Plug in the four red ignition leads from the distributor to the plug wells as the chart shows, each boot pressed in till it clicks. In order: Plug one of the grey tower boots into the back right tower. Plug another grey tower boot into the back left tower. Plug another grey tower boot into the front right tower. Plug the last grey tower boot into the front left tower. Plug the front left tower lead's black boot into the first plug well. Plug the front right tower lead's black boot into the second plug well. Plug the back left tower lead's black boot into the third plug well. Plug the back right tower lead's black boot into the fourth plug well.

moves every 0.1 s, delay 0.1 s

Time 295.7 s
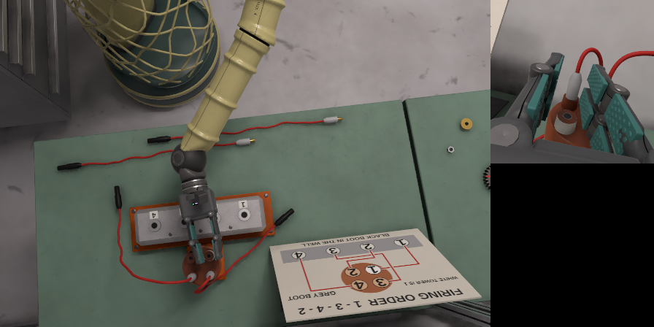C580 R482750239521500402403509479031e518701391

R504498522514511492500e502441515
R505499522514511492500e496428505
R505503523514511492500e490425498
R506505523514512491500e486432495
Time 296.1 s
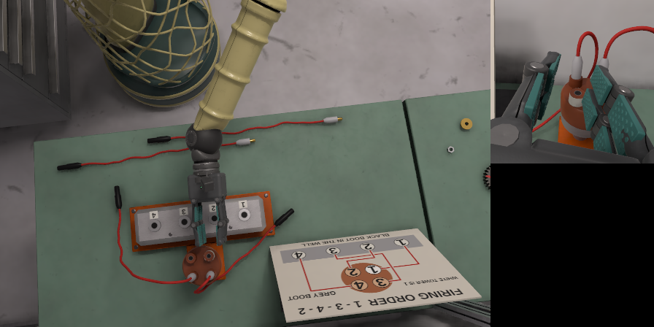C580 R483750249506518402403523498038e519675397

R506508524515512491500e484439495
R506509524515511491500e483446494
R506510525515511491500e482451494
R505510524515511492500e482458493
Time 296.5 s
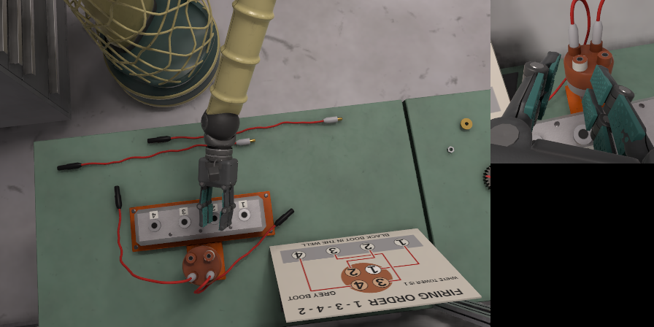C580 R486754259493538408408534520038e513650396

R505510524514511492500e484465495
R504510524514512491500e487473498
R503509521513511492500e493483503
R503507516510508494500e500495509
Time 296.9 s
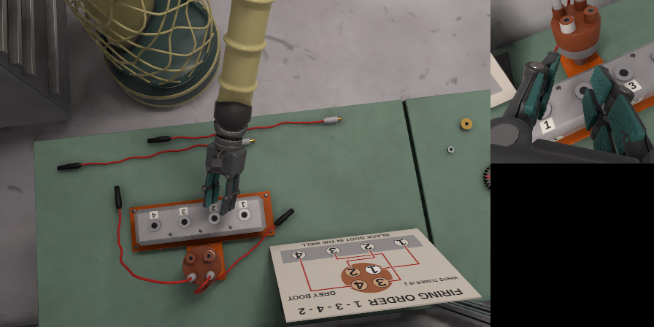C580 R488758270485557419418539543038e506635394

R504506513508506495500e507507518
R503505511507505496500e495492499
R503505513508506495500e473464468
R502507517510508494500e456450449
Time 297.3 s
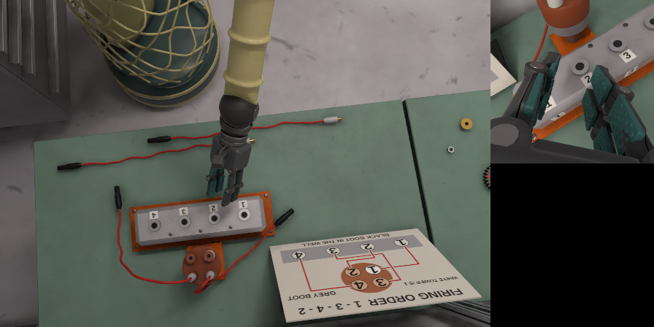C580 R489760275482567428426539554038e506633397

R504510522513510493500e448453442
R507511526514511492500e445461441
R508511527514511491500e446470442
R506513526514511491500e449480444
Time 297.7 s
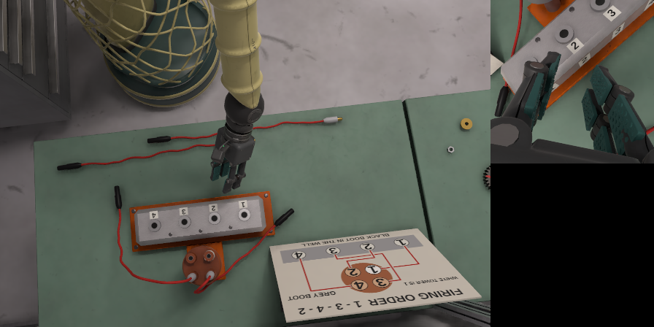C580 R492765286481581444439535571038e486614375

R505514525514511491500e453489448
R506514526515511491500e455495451
R507514526515511491500e457500454
R506514526514512491500e459505455
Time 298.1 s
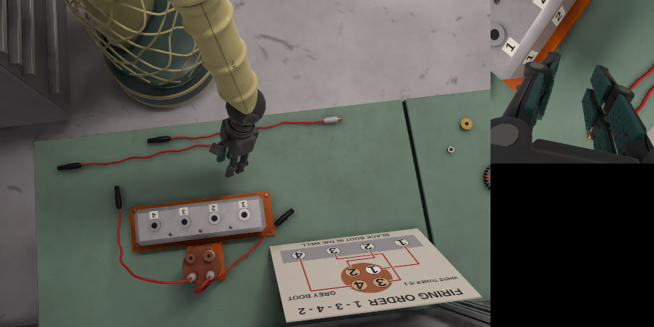C580 R494770297485593465456525586038e468608354

R506514526514512491500e461508458
R506514526514511491500e463511459
R506514525513511492500
R505512522512510493500
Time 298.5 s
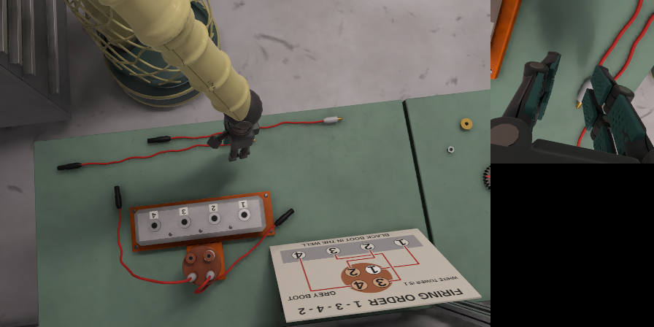C580 R497776308493599487474511596038e453611337

R504511517510507494500
R503508511506504496500
R501505506503503498500
hold
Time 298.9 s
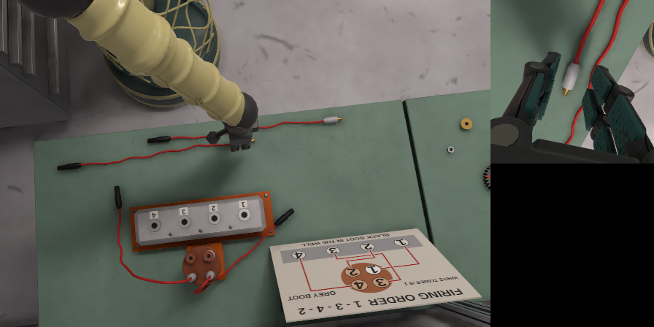C580 R499781314499600499484501599038e444617327

R500500502
hold
hold
hold
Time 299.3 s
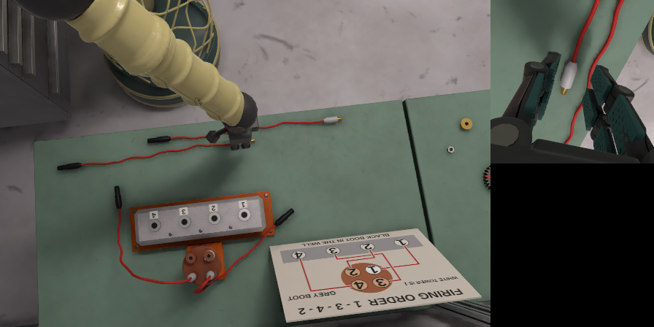C580 R499781315500600499485500599038e443617326

hold
R500500501
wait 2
R500508500500500500490
R500516500500501500500
R500522500
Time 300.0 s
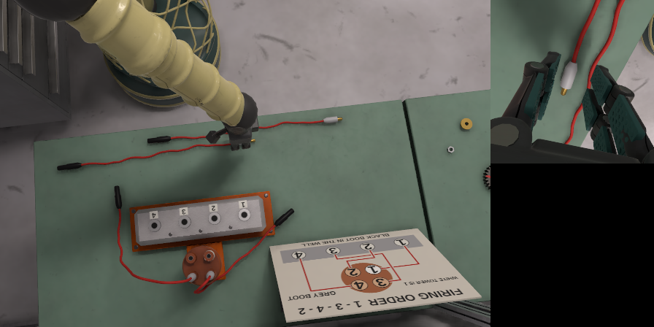C580 R499782315500600499485500599038e444618326

R501524500500501500500
R500520501
R500513501
R500506500500500499500
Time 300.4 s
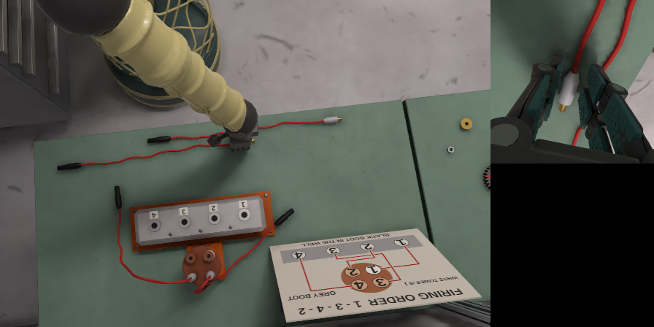C580 R499792315499600500486500599028e451625325

hold
R500499501
R501499501500500500472
hold
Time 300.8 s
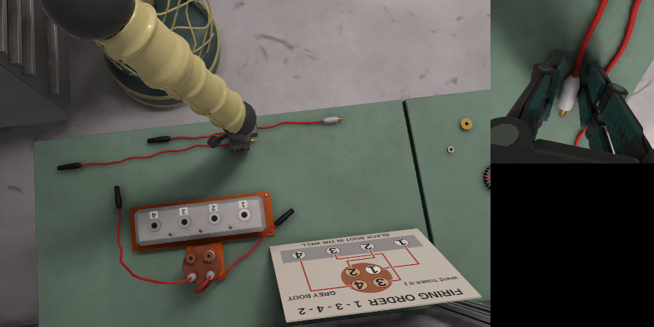C580 R499794315500600500486500599028e451626324

hold
R499500500
hold
hold
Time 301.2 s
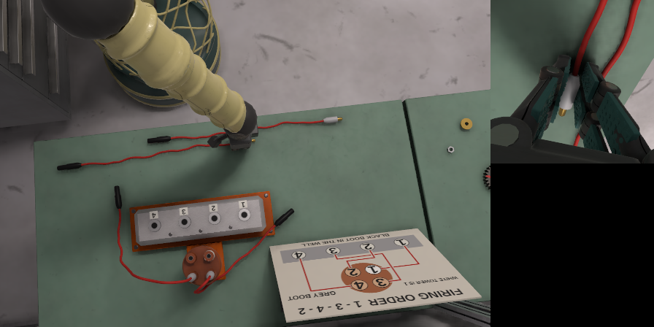C580 R499794315500600500486500599017e451626324

hold
R499496500
R499492499499499501500
R497488494496497503500
R496484489494495505500
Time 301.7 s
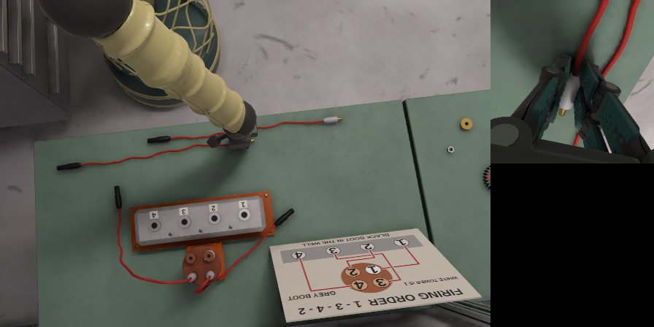C580 R498792314500600500486500599017e451625325

R494483484491492507500
R491484480489490509500e525485530
R490485477488489510500e530488534
R490485475487489510500e534490538
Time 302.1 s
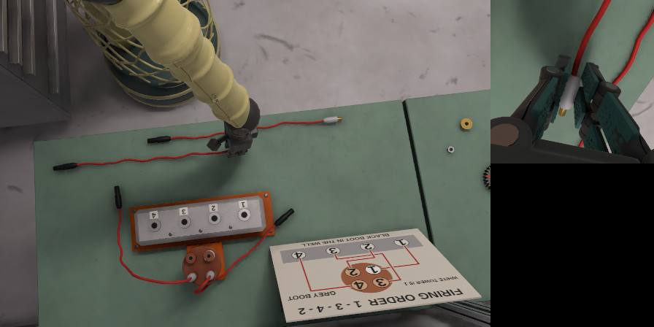C580 R496786307491599487474510596017e457618334

R491485476486489510500e537494541
R491485476486489510500e539497544
R491485477487489510500e541502546
R490485477487489510500e542506547
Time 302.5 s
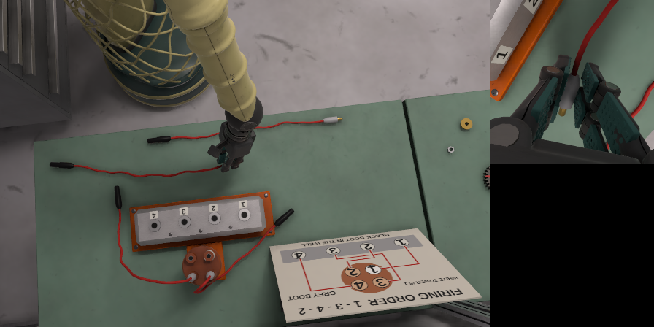C580 R491779296481592466456523587017e471615351

R490485476486488511500
R490485476486488510500
R490485477487489510500
R491484477487489510500e547537557
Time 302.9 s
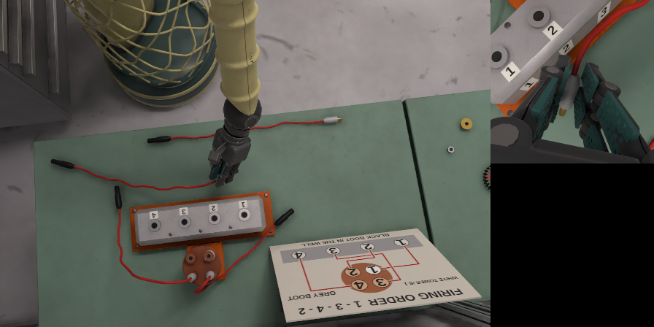C580 R487773286476580445438531572017e489620371

R491484476486489510500e543542553
R491484476486489511500e536544544
R491485477487489511500e517525516
R491486478487489510500e496501484
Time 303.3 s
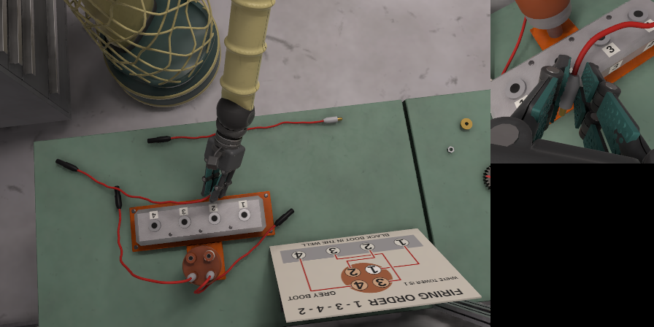C580 R483766275476565428423533555017e506635392

R490486476487488509500e487492470
R490486476487488509500e491499474
R492486478487488509500
R493485478487489510500
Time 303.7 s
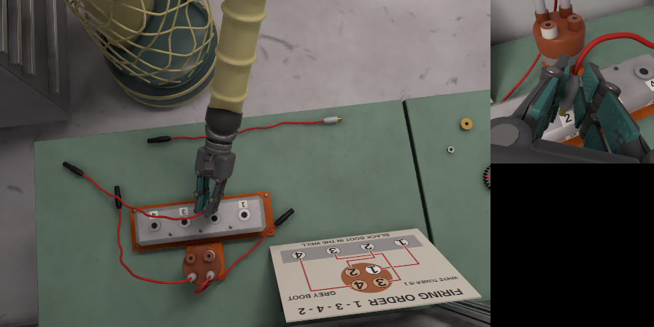C580 R479760265481546413411529535017e503635383

R490484477487489510500
R489485476487488510500
R490485476487488510500
R491486477487489510500
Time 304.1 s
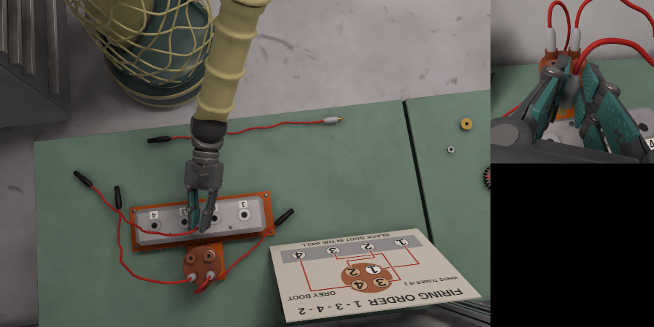C580 R475753254492527404403520514017e504642378

R491486478487489509500
R491486478487489509500
R492489478489491508500e504529487
R494494480492493506500e506532492
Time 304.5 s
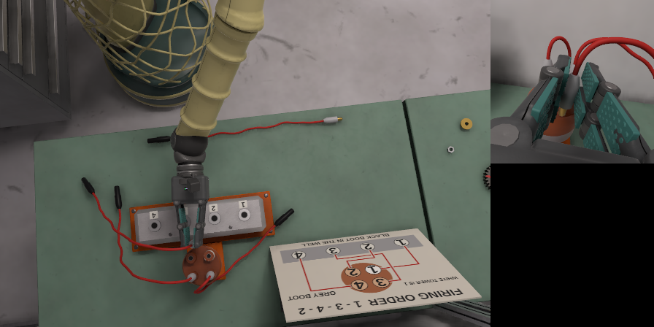C580 R472747244506508400400507495017e506652371

R498498486495496504500e505526496
R500500492497498502500
R500500497
hold
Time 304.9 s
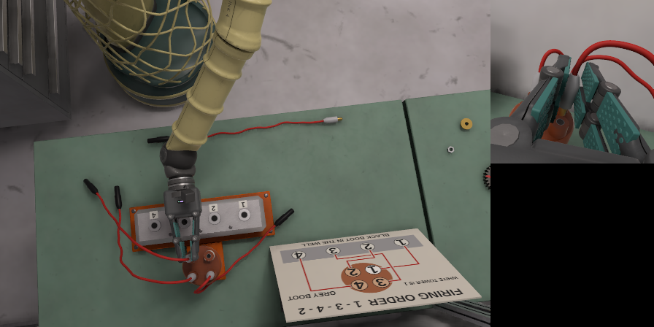C580 R470746237513500401401500487017e507662368

hold
hold
hold
hold
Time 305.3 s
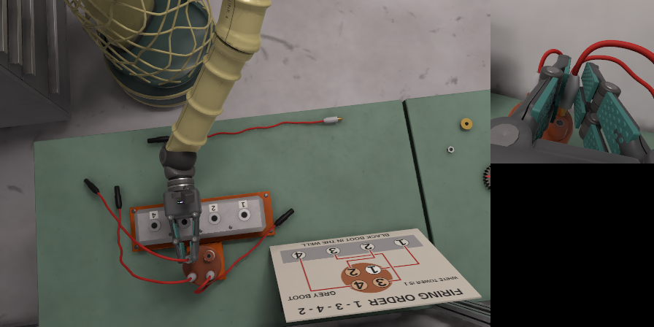C580 R470746237513500401401500487017e507662368

R501499501
hold
hold
hold
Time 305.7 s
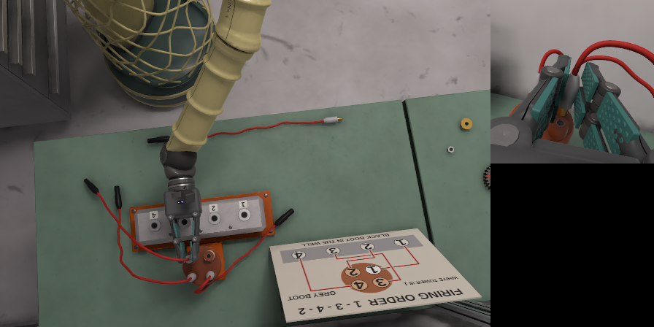C580 R470746237513500401401500487017e507662368

hold
hold
hold
hold
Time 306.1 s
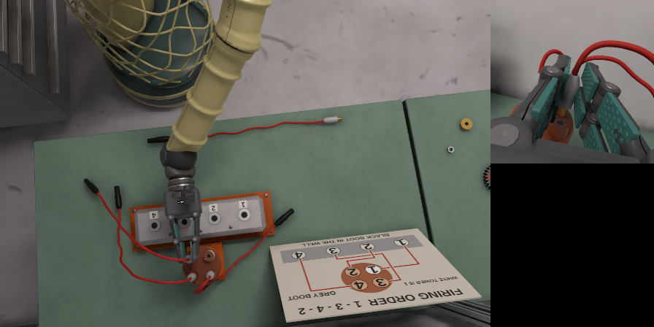C580 R470746237513500401401500487017e507662368

hold
hold
R498502500
R497505500
R498507500
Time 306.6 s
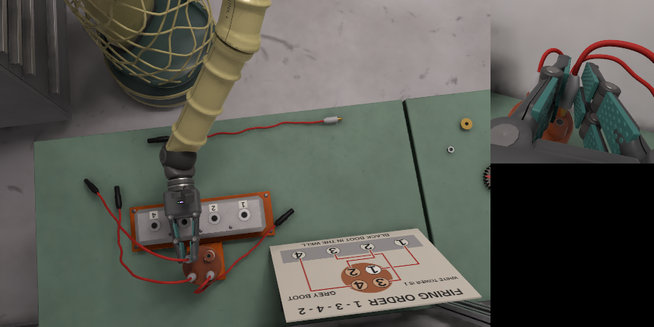C580 R470747237513500401401500487017e507662368

R500508500
R500508501
R500507501
hold
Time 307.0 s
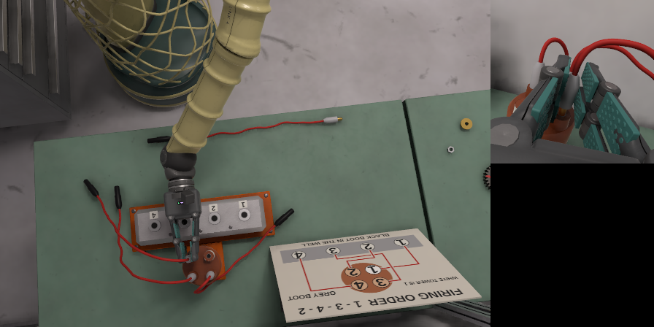C580 R470750237513500401401500487017e507665367

hold
hold
hold
hold
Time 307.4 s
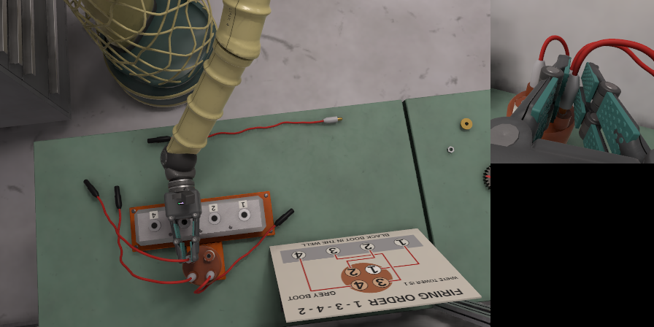C580 R470751237513499401401500487017e507666367

R500504501
R500508501
R501511501
R501511501
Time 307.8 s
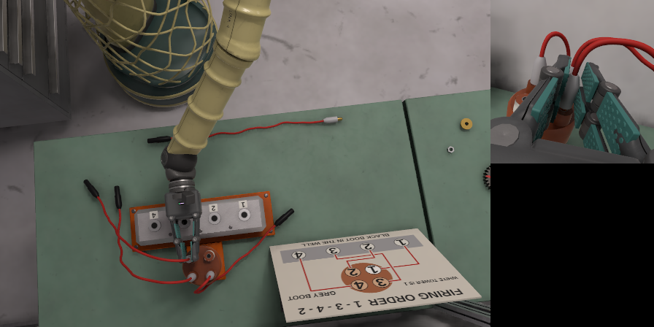C580 R470752237513499401401500487017e508668366

R501510501
hold
R501501501
R501498501
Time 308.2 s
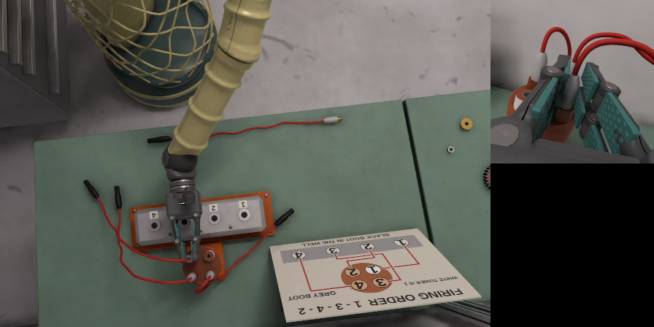C580 R470754237513498401401500487017e508670366

R501497501
hold
hold
R501497501500499500514
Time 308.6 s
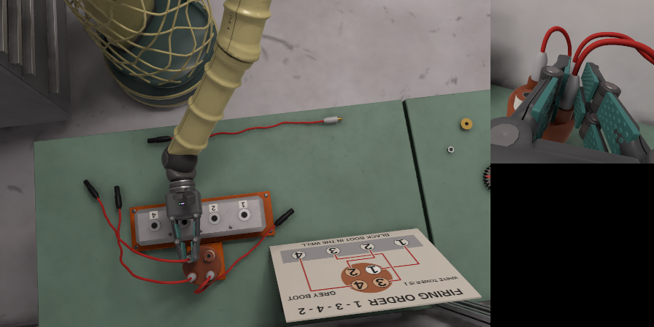C580 R470754237512500401401500488017e508668366

hold
R500498501500500500500
R498499500
R498499502
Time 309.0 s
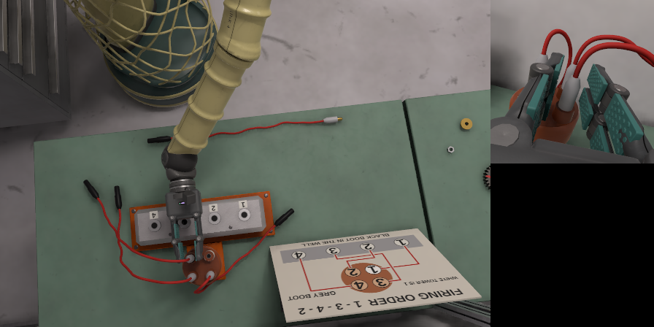C580 R470753237513500401401500487031e508668366

R499498505
R503498512501501499500
R507498519503503498500
R513500524506505495500
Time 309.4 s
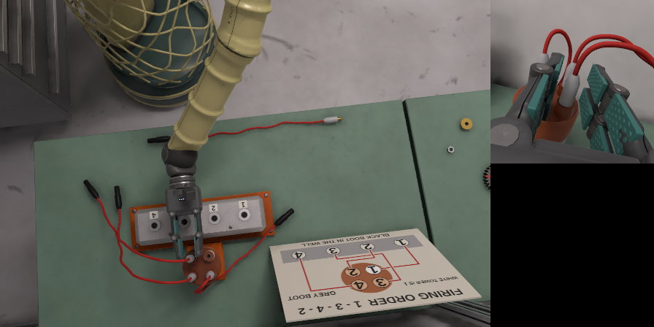C580 R470753241512501401401501488031e508667368

R519503527509508493500
R525506528511510492507
R529508528512511491500
R530509528512512490500e497469521
